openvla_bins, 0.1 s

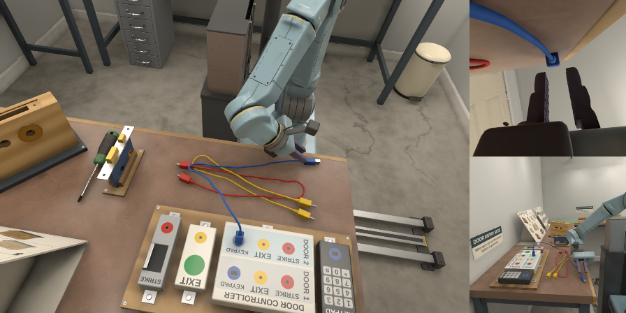R 168 1 739, 73 45 52, 3 -77 63, 20. Base. Camera 598, 6 -63 -78

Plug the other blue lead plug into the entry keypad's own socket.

132 131 131 128 128 128 70 128 128 128
